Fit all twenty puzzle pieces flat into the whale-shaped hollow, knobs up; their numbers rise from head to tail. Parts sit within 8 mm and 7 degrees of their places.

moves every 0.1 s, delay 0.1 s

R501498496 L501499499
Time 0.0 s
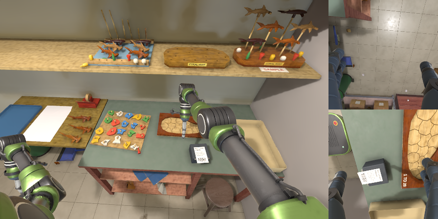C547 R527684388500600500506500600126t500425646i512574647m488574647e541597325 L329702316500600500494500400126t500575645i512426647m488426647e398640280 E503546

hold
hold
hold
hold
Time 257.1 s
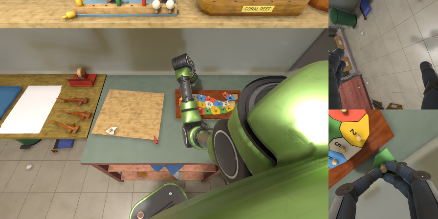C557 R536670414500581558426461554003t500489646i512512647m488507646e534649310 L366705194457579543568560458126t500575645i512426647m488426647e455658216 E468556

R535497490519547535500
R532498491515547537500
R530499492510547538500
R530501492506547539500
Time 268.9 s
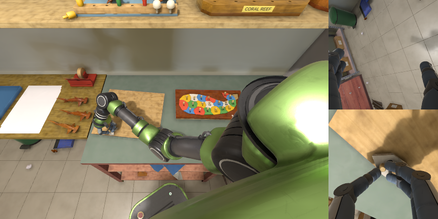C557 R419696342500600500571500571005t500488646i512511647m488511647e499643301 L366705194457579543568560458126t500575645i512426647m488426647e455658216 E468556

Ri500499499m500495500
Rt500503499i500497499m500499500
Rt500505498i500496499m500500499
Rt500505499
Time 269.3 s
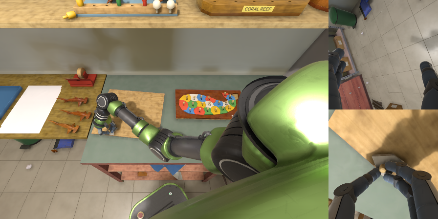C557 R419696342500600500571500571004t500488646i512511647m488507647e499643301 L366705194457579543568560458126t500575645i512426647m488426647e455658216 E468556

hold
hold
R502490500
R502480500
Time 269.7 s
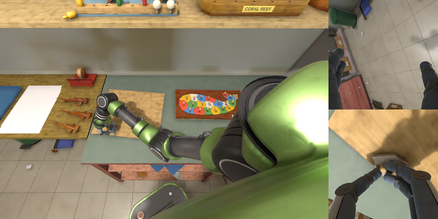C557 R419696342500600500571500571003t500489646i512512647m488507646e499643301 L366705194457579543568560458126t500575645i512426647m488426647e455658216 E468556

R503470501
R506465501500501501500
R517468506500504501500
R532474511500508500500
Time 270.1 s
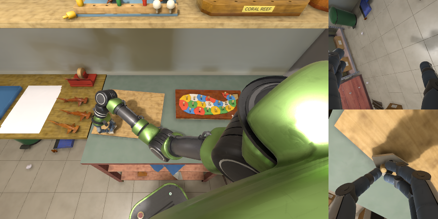C557 R420688342500600500571500570003t500489646i512512647m488507646e500644301 L366705194457579543568560458126t500575645i512426647m488426647e455658216 E468556

R550481517500514500500
R564485523499519499500
R575490526499523499500
R581493529499526499500
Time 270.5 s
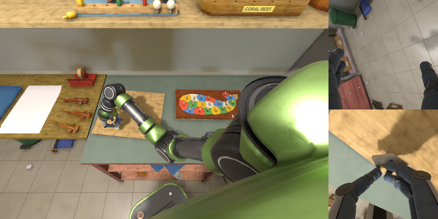C557 R437681349500600499582501557003t500489646i512512647m488507646e510649300 L366705194457579543568560458126t500575645i512426647m488426647e455658216 E468556

R584496529499528499500
R584498530500530499500
R584499530500532499500
R585499530500533499500
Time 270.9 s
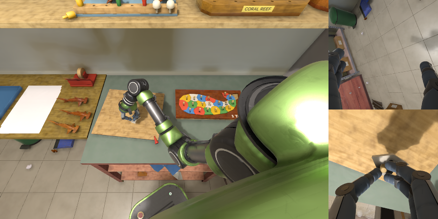C557 R462681358500600499596501529003t500489646i512512647m488507646e523653295 L366705194457579543568560458126t500575645i512426647m488426647e455658216 E468556

R585499530499534499500
R585499530499534499500
R585500530500535498500
R585500530500536498500
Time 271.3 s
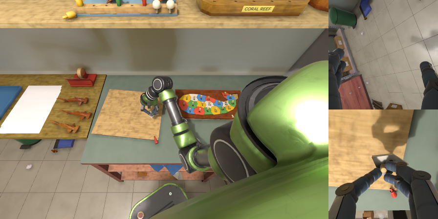C557 R484680367499600498600501498003t500489646i512512647m488507646e532655291 L366705194457579543568560458126t500575645i512426647m488426647e455658216 E468556

R585500530500536498500
R585499530500537498500
R585499530500537498500
R585499530500536498500
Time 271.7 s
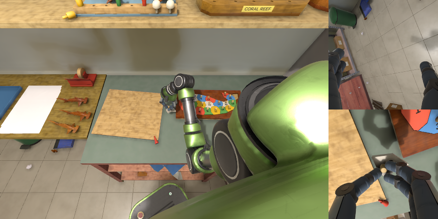C557 R513680377500600497590499456003t500489646i512512647m488507646e537656291 L366705194457579543568560458126t500575645i512426647m488426647e455658216 E468556

R585500530500536498500
R585500530500535498500
R585499531500534498500
R585499531500533498500
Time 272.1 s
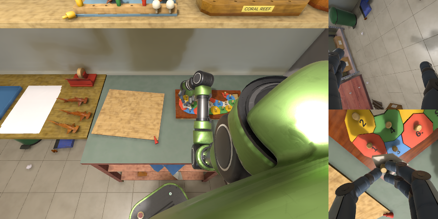C557 R536681385500600497570498429003t500489646i512512647m488507646e542655295 L366705194457579543568560458126t500575645i512426647m488426647e455658216 E468556

R585499531500532498500
R585499531500531498500
R585499531500530498500
R585499531500529497500
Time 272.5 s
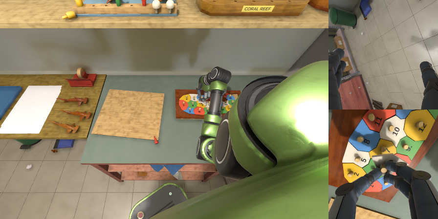C557 R565681396499600496539496408003t500489646i512512647m488507646e549651304 L366705194457579543568560458126t500575645i512426647m488426647e454658216 E468556

R585499531500527497500
R585499531500526497500
R584500531500524498500
R583501530500523498500
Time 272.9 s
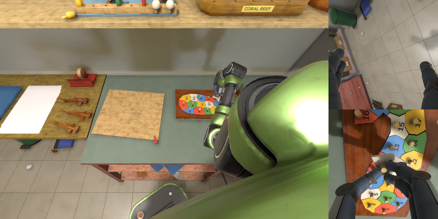C557 R588681404500600495514495401003t500489646i512512647m488507646e558645314 L366705194457579543568560458126t500575645i512426647m488426647e454658216 E468556

R579504529500521498500
R572506526500518498500
R559511522500514498500
R545515516500510498500
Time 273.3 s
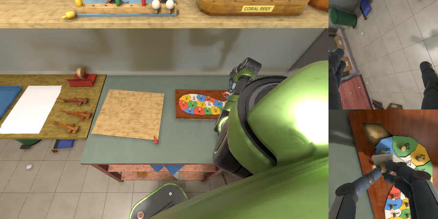C557 R611683413500600494492494400003t500489646i512512647m488507646e570634325 L366705194457579543568560458126t500575645i512426647m488426647e454658216 E468556

R527520510
R514522505501503499500
R505517502
hold
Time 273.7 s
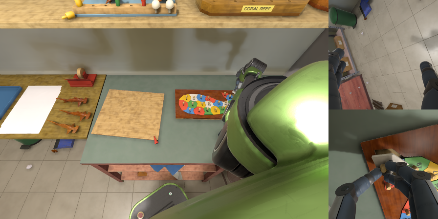C557 R621690417500600494485494401003t500489646i512512647m488507646e573629328 L366705194457579543568560458126t500575645i512426647m488426647e454658216 E468556

hold
hold
hold
hold
hold
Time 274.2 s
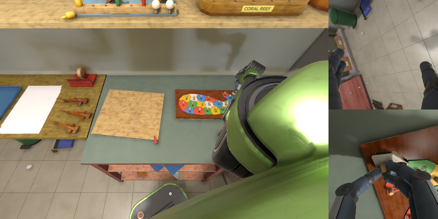C557 R621691417501600495485495401003t500489646i512512647m488507646e573629328 L366705194457579543568560458126t500575645i512426647m488426647e454658216 E468556

R498498498
hold
hold
R499498498
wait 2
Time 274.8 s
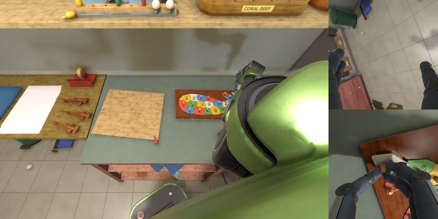C557 R620691417501600495485495401003t500489646i512512647m488507646e573629328 L366705194457579543568560458126t500575645i512426647m488426647e454658216 E468556

hold
R500499498500501500500
R501499496500503499500
R501499495500504499500
R500501495
R500502497
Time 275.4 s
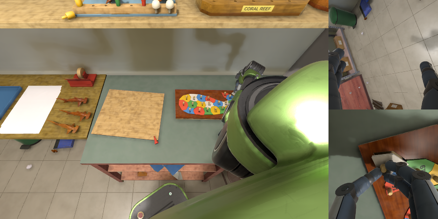C557 R621691416501600495482495402003t500489646i512512647m488507646e573630327 L366705194457579543568560458126t500575645i512426647m488426647e454658216 E468556

R500504498500501500500
R500505499
R500506499
R500506499
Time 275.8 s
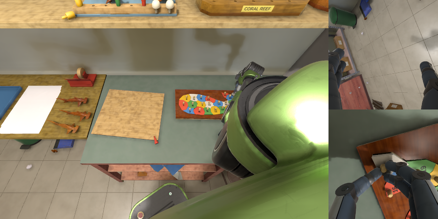C557 R621692416501600494481495402003t500489646i512512647m488507646e573630327 L366705194457579543568560458126t500575645i512426647m488426647e454658216 E468556

R500507498
R500506498500499500500
R499506498
R499505498502499500500
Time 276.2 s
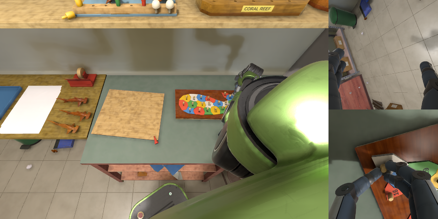C557 R621695415501600494482495402003t500489646i512512647m488507646e573630327 L366705194457579543568560458126t500575645i512426647m488426647e454658216 E468556

R500503498504500501500
R500501498506500501500
R500499498
hold
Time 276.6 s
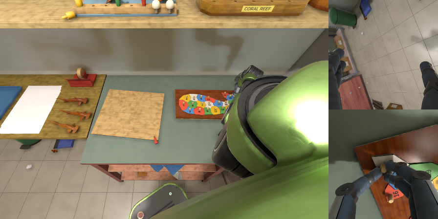C557 R621696416500600499482499402003t500489646i512512647m488507646e573632325 L366705194457579543568560458126t500575645i512426647m488426647e454658216 E468556

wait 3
Rt500501499i500497499
Rt500501500i500499500
Rt500498500i500502500m500502500
Rt500497500i500503500m500503500
R500499499500499500500t500496500i500504500m500505500
